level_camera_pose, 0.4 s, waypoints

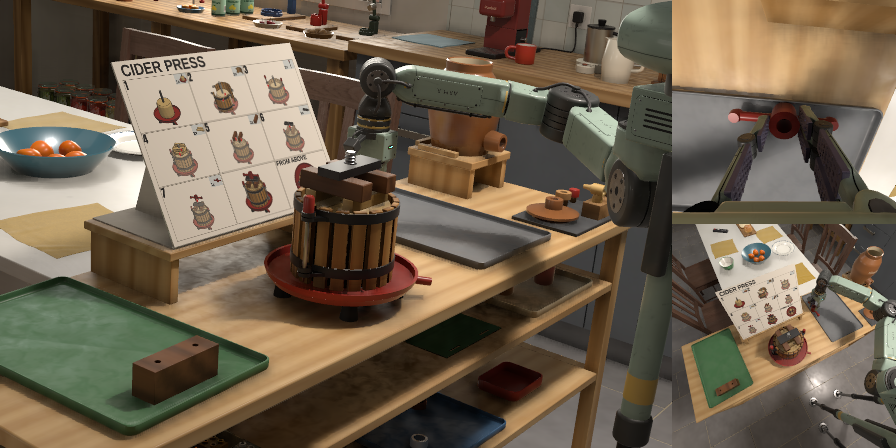R 106 604 1984, 0 100 0, -83 0 56, 37. Base. Camera 657, 2 31 95, 100 -8 0
R526651746500600500417500556037 B500500500

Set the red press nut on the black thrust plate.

R527642746500600500417500556001
